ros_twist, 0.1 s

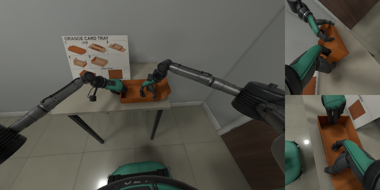R 506 -92 30, -34 -9 -94, 65 70 -30, 74, tips 16 1 125, 24 92 125, 7 89 125, -10 40 66, -21 39 60. L 558 80 19, 27 -16 -95, -1 99 -17, 3, tips 17 -41 121, 23 -58 123, 6 -59 123, -10 -41 62, -22 -40 56. Camera 135 -8 491, 64 -8 -76, -10 -99 1

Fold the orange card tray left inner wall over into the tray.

right_twist: {linear: {x: 0.000, y: 0.000, z: 0.000}, angular: {x: 0.00, y: 0.00, z: 0.00}}
right_gripper: {position: 0.073}
right_thumb: {thumb_x: 0.000, thumb_y: 0.000, thumb_z: 0.000}
right_index: {index_x: 0.000, index_y: 0.000, index_z: 0.000}
right_middle: {middle_x: -0.004, middle_y: 0.012, middle_z: -0.001}
right_ring: {ring_x: 0.000, ring_y: 0.000, ring_z: 0.000}
right_little: {little_x: 0.000, little_y: 0.000, little_z: 0.000}
left_twist: {linear: {x: 0.002, y: 0.006, z: -0.005}, angular: {x: 0.00, y: 0.00, z: 0.00}}
left_gripper: {position: 0.000}
left_thumb: {thumb_x: -0.004, thumb_y: -0.024, thumb_z: -0.007}
left_index: {index_x: -0.002, index_y: 0.013, index_z: 0.003}
left_middle: {middle_x: -0.007, middle_y: 0.024, middle_z: 0.000}
left_ring: {ring_x: -0.001, ring_y: -0.010, ring_z: -0.011}
left_little: {little_x: 0.000, little_y: 0.000, little_z: 0.000}
